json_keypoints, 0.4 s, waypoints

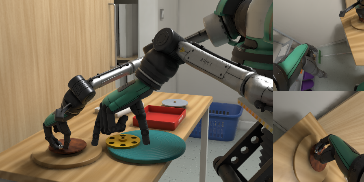R 606 -158 849, -11 -23 -97, 91 -41 -1, 14, tips 14 30 124, 24 60 125, 6 58 125, -10 40 66, -21 39 59. L 421 200 1002, 0 0 -100, -100 0 0, 64, tips 15 7 124, 15 -100 125, 6 -44 74, -10 -40 66, -21 -39 60. Base. Camera 423 933 1292, -5 -97 -25, -100 5 -1
{"right": {"points": [618.7, -130.9, 965.5, 590.1, -151.1, 849.5, 621.2, -165.2, 849.3], "thumb": [14.4, 29.6, 124.3], "index": [23.8, 59.7, 125.3], "middle": [6.4, 57.9, 125.1], "ring": [-10.0, 40.2, 66.2], "little": [-21.2, 39.3, 59.2]}, "left": {"points": [421.2, 200.5, 1122.4, 379.5, 200.1, 1002.3, 463.3, 200.2, 1002.4], "thumb": [15.2, 6.6, 124.3], "index": [15.0, -100.5, 125.0], "middle": [6.4, -43.8, 73.9], "ring": [-9.8, -40.5, 66.1], "little": [-20.9, -39.0, 59.9]}, "base": [0.0, 0.0, 0.000]}

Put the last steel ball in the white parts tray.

{"right": {"points": [618.4, -131.8, 977.0, 596.5, -153.7, 860.7, 614.7, -162.1, 860.6], "thumb": [15.6, 40.2, 121.9], "index": [22.8, 55.2, 123.9], "middle": [6.4, 56.5, 122.8], "ring": [-10.0, 40.2, 63.2], "little": [-20.2, 39.3, 55.9]}, "left": {"points": [421.4, 200.9, 1121.8, 380.0, 199.7, 1001.6, 464.4, 199.9, 1002.1], "thumb": [15.6, 7.0, 124.3], "index": [15.3, -100.7, 125.1], "middle": [6.4, -43.8, 73.1], "ring": [-9.8, -40.6, 65.6], "little": [-21.0, -39.1, 59.5]}, "base": [-0.2, 0.0, 0.000]}
